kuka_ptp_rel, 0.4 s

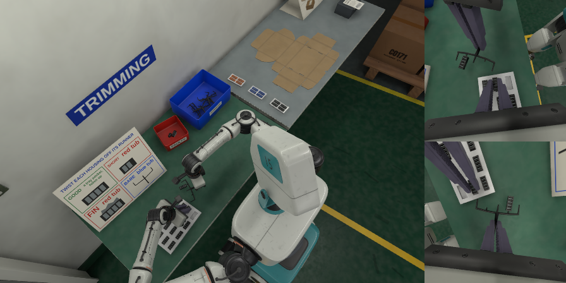R joints 84 5 -85 91 84 -94 19, 405 48 858, 0 1 -100, 91 -41 0, 6. L joints 109 62 -123 121 109 -50 139, 376 162 844, -1 -46 -89, -100 -2 2, 13. Torso joints 302. Base. Camera 23 319 2141, 33 -34 -88, -77 -63 -4

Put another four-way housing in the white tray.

R: PTP_REL {A1 0.03, A2 -0.04, A3 0.00, A4 0.05, A5 0.00, A6 -0.03, A7 0.09}
R: GRIP(0.5)
L: PTP_REL {A1 0.18, A2 1.86, A3 -0.48, A4 1.86, A5 -1.89, A6 1.27, A7 1.58}
L: GRIP(0.0)
